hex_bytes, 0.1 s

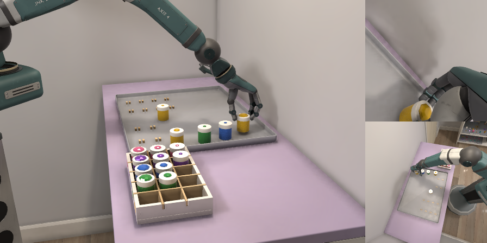R 180 443 1168, 3 99 -10, 97 -1 22, 34, tips 16 20 125, 21 68 126, 4 69 126. Base. Camera 504, -1 37 93, 100 2 0

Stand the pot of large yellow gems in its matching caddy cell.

7AD7C77438117FD81ACE6800800800800800800800800800800800800
